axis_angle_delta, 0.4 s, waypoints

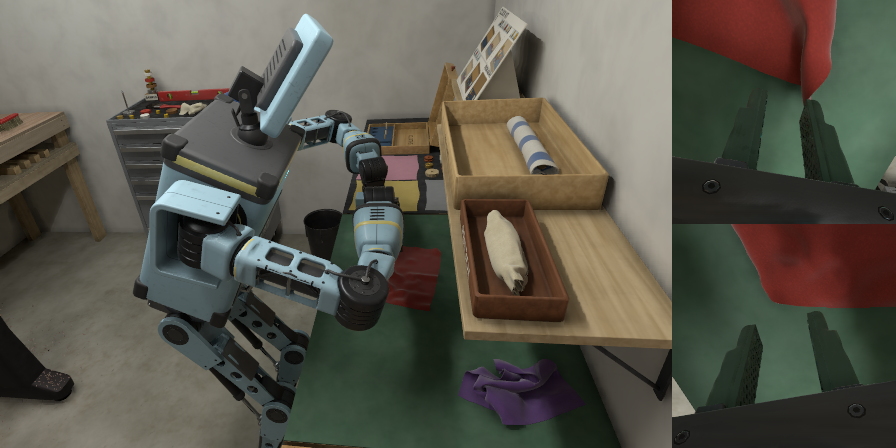R 403 -8 99, 0 0 -100, 100 -3 0, 35. L 369 268 56, 0 1 -100, -100 6 0, 26. Base. Camera 463 -976 833, -15 84 -52, 99 13 -8

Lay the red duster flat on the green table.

right position: 2.6 -0.7 -0.5; rotation: -0.04 -0.79 -0.61 3.7; gripper: 3.1
left position: 2.1 -0.7 2.0; rotation: -0.53 -0.84 0.13 0.2
base: 0.0 0.0 0.0
